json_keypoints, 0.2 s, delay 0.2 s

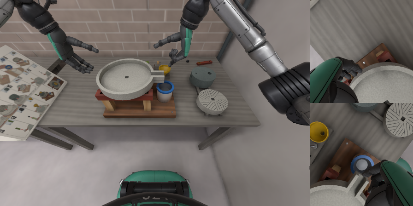R 587 -42 284, 10 78 -61, 0 -62 -79, 64, tips 15 -8 124, 15 99 126, 6 44 75, -10 40 67, -22 39 60. L 579 268 273, 4 -80 -60, -6 -60 80, 88, tips 15 5 125, 21 -98 126, 4 -98 125, -13 -99 122, -27 -98 106. Base. Head 0 42. Camera 162 0 513, 60 0 -80, 0 -100 0
{"right": {"points": [575.3, -136.0, 357.2, 586.9, -16.0, 316.7, 586.9, -67.9, 250.4], "thumb": [14.9, -7.7, 123.8], "index": [15.2, 99.3, 125.7], "middle": [6.1, 43.8, 74.7], "ring": [-9.9, 40.1, 66.6], "little": [-21.7, 38.6, 59.5]}, "left": {"points": [574.2, 363.4, 345.1, 576.2, 235.2, 315.8, 582.8, 300.1, 230.1], "thumb": [14.9, 4.7, 124.7], "index": [21.0, -97.8, 125.5], "middle": [3.9, -98.2, 124.7], "ring": [-12.7, -98.8, 122.0], "little": [-27.3, -97.8, 105.7]}, "base": [0.0, 0.0, 0.000], "head": [-0.001, 0.734]}

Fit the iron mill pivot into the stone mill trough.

{"right": {"points": [575.1, -135.1, 379.6, 586.6, -22.8, 329.3, 586.5, -59.6, 282.4], "thumb": [14.8, 12.9, 124.9], "index": [15.1, 85.1, 125.5], "middle": [6.1, 43.7, 74.6], "ring": [-9.9, 40.1, 66.4], "little": [-21.5, 38.6, 59.5]}, "left": {"points": [575.9, 359.5, 359.7, 549.2, 233.2, 335.2, 576.6, 289.7, 248.3], "thumb": [14.8, 4.9, 125.0], "index": [20.8, -97.5, 125.5], "middle": [3.4, -97.6, 124.8], "ring": [-12.7, -99.0, 121.9], "little": [-27.6, -99.0, 105.0]}, "head": [0.002, 0.734]}
